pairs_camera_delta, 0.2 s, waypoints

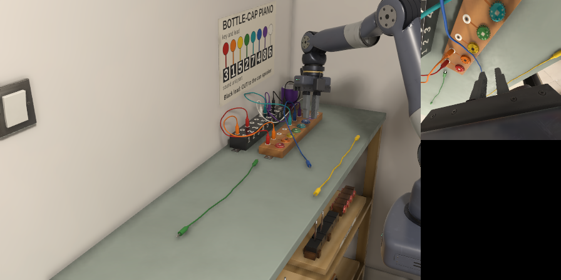R 315 -80 1542, -5 99 10, 90 0 43, 20. Base. Camera 1467, -2 -92 -40

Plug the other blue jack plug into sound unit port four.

position x=-8 y=+14 z=-22 rotation rx=-7.3 ry=+5.5 rz=-2.1 | base forward=+1 left=-1 turn_left=+0.0
